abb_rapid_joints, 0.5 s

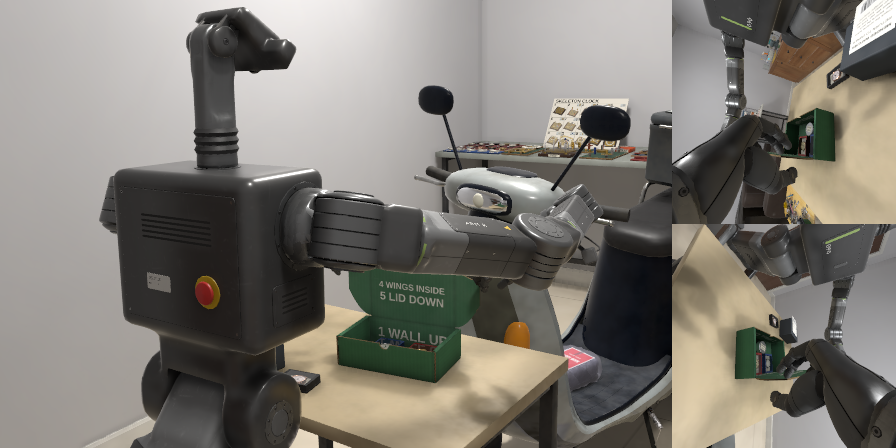R joints 75 31 -60 44 119 -106 -139, 548 -201 950, 19 52 -83, -84 52 14, 27, tips 15 26 125, 23 68 125, 7 68 125, -10 40 66, -22 39 60. L joints 68 38 -58 68 123 -91 -120, 511 153 950, 21 -51 -83, 74 64 -21, 27, tips 15 -26 124, 24 -68 126, 6 -68 126, -10 -41 66, -21 -39 60. Torso joints 294. Base. Camera -787 -795 1407, 79 58 -22, 58 -81 -4
T_ROB_R: MoveAbsJ [75.1,30.8,-60.0,44.4,118.6,-105.7,-138.7], vmax, fine, tool0;
T_ROB_R: g_MoveTo 27.5;
T_ROB_R: Set_thumb [15.5,25.7,124.7];
T_ROB_R: Set_index [23.3,68.2,125.4];
T_ROB_R: Set_middle [6.6,68.0,125.4];
T_ROB_R: Set_ring [-9.9,40.3,65.9];
T_ROB_R: Set_little [-21.7,38.8,59.6];
T_ROB_L: MoveAbsJ [67.6,38.0,-57.9,67.9,123.0,-90.7,-120.1], vmax, fine, tool0;
T_ROB_L: g_MoveTo 27.4;
T_ROB_L: Set_thumb [15.1,-25.6,124.3];
T_ROB_L: Set_index [23.7,-68.0,125.6];
T_ROB_L: Set_middle [6.4,-68.0,125.5];
T_ROB_L: Set_ring [-9.7,-40.5,65.7];
T_ROB_L: Set_little [-21.5,-39.0,59.6];
Set_torso [294.4];
Set_base [0.0,0.0,0.0];

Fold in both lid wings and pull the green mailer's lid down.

T_ROB_R: MoveAbsJ [74.8,28.3,-60.3,43.2,118.6,-105.7,-137.8], vmax, fine, tool0;
T_ROB_R: g_MoveTo 27.3;
T_ROB_R: Set_thumb [15.5,26.1,124.3];
T_ROB_R: Set_index [23.3,68.6,125.4];
T_ROB_R: Set_middle [6.6,67.9,124.9];
T_ROB_R: Set_ring [-9.9,40.3,65.7];
T_ROB_R: Set_little [-21.4,38.8,59.6];
T_ROB_L: MoveAbsJ [68.3,36.2,-60.2,67.3,123.3,-88.4,-120.0], vmax, fine, tool0;
T_ROB_L: g_MoveTo 27.8;
T_ROB_L: Set_thumb [15.1,-25.9,124.0];
T_ROB_L: Set_index [23.7,-67.1,125.1];
T_ROB_L: Set_middle [6.4,-67.2,125.1];
T_ROB_L: Set_ring [-9.8,-40.4,65.5];
T_ROB_L: Set_little [-21.3,-39.0,59.7];
Set_base [0.1,-0.1,0.0];
